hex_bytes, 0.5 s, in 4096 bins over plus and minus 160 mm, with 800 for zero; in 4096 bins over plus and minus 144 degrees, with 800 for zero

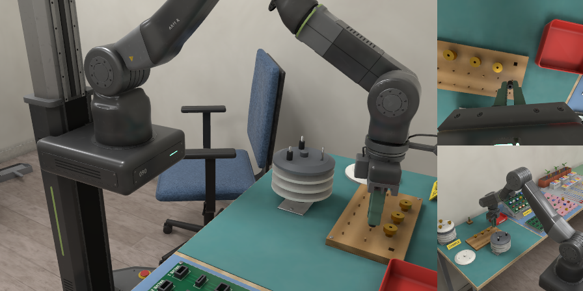R 286 409 641, 0 100 0, -29 0 -96, 12. Base. Camera 480, 0 39 92, 100 0 0

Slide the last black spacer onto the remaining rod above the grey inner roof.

54E4E1421800802800EB0800800800
